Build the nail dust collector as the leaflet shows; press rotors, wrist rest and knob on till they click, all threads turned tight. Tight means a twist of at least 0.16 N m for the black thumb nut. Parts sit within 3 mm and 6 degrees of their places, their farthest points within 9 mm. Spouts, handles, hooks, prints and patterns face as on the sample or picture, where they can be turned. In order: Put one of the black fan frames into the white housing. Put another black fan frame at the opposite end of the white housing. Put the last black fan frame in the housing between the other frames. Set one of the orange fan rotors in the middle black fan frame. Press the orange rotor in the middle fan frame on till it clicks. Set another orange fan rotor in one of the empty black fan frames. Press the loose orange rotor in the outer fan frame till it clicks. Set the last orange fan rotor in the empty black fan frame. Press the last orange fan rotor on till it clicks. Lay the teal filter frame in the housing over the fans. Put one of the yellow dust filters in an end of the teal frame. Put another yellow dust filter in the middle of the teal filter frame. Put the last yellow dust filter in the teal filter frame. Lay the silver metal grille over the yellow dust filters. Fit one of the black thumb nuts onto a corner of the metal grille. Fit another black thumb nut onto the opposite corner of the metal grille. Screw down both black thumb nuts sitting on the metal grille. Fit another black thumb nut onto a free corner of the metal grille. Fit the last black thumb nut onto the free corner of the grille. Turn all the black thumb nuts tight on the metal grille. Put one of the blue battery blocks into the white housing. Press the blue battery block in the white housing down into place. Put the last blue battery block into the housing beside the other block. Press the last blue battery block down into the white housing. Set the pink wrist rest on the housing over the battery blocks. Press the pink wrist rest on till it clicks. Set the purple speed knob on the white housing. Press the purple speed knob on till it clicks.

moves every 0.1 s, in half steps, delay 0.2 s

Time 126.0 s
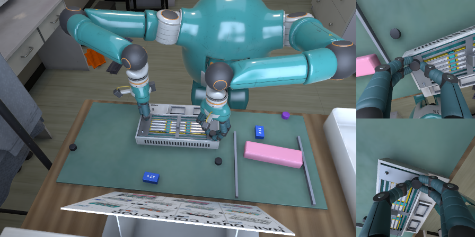C550 R465664391501600498496502600012t500485645i512514645m488514645e410606443 L521665371500600501426499567012t500516645i512487646m488487646e596603376

R501500504501612499500 L501500499500608500500
R501500504500612500500e501494501 L500498497499608501500
R503500503500612500500 L500498497499610501500
R503500503500610500500 L500498497500610500500
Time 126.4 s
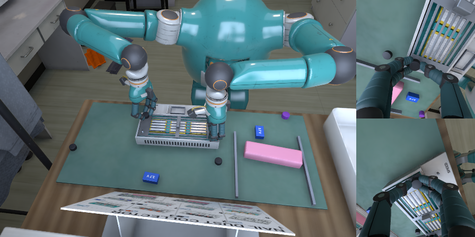C550 R465665391500600499572501569012t500485645i512514645m488515645e410605443 L522665371500600500499500600011t500516645i512487646m488487646e596606375

R503500503499610499500 L499500499500610500500
R504498502499612499500 L499498499501610501500e499508499
R503498500500604500500e501494499 L499498499501602501500
R503498500501564499500 L497498500500562500500
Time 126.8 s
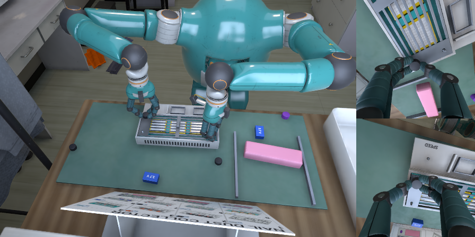C550 R464665392500600498600500493012t500485645i512514645m488514645e410606443 L522665371500600500574500567011t500516645i512487646m488487646e596609374

R504500499499524499500 L497500500500522500500
hold
hold
Rt500514494i500492497m500492497 Lt500486494i500509497m500509497
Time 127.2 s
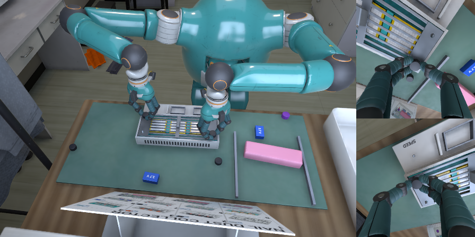C550 R465665392500600499590499455012t500485645i512514645m488515645e410605444 L522665371501600500594499535011t500516645i512487646m488487646e596610374

Rt500505498i500497499m500497499 L497498500t500495498i500503499m500503499
Rt500499500i500501500m500501500 Lt500501500i500499500m500499500
Rt500498500i500502500m500502500 Lt500502500i500498500m500498500
Rt500498500i500504500m500504500 Lt500502500i500497500m500497500
Rt500497500i500505500m500505500 Lt500503500i500496500m500495500
Rt500492500i500507501m500507501 Lt500508500i500490500m500489500
